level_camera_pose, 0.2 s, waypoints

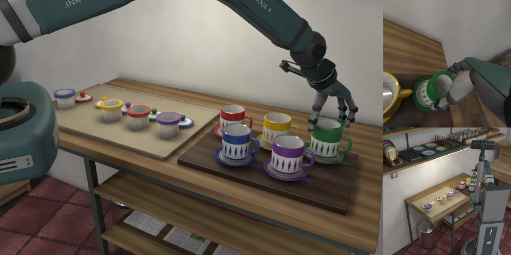R 354 363 764, 0 100 0, 94 0 33, 88, tips 15 -5 124, 21 98 126, 4 98 126. Base. Camera 484, 0 44 90, 100 0 0
R589591441500600500594500533088t500500500i500500500m500500500 B500500500

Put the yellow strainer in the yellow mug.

R589589441500600500594500533088i500501499
